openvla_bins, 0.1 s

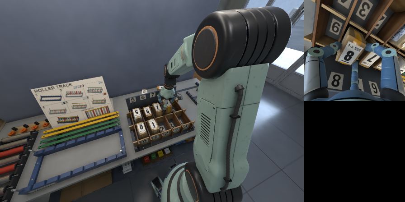R 92 20 701, -4 69 72, -94 21 -26, 61, tips 0 -44 147, 30 19 146, -30 19 146. Base. Head -30 47. Camera 1528, 0 -68 -74

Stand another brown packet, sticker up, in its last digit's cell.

129 132 132 128 128 128 83 128 128 128 128 128 128 128 128 128 128 128 128 128 128
